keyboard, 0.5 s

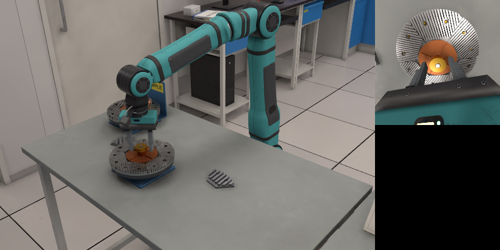R -174 664 1130, 0 100 0, -100 0 9, 52. Camera 753, -2 46 89, 100 4 0

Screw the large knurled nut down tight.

> d5 r36 w4 x1
